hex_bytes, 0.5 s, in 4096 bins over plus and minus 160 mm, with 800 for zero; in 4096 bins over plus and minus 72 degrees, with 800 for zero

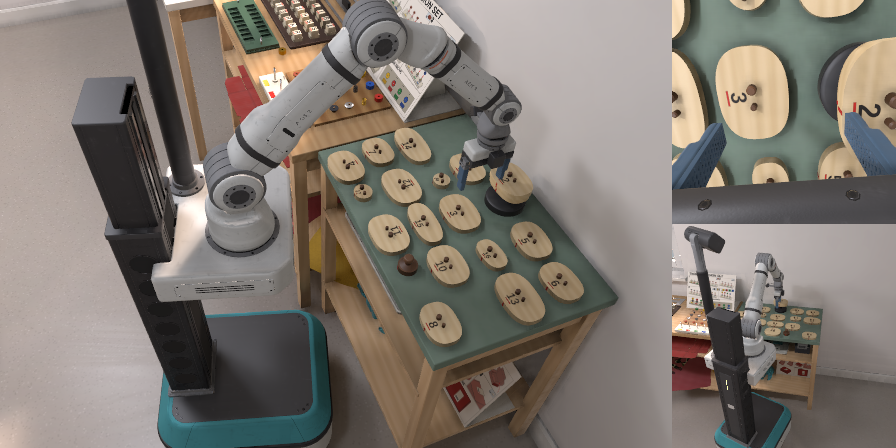R 365 1039 1046, 0 100 0, 93 -1 36, 97. Base. Camera 1156, 1 76 65, 100 -1 0

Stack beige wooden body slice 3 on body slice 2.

7FD663AD57FF7F480E1E1800800800
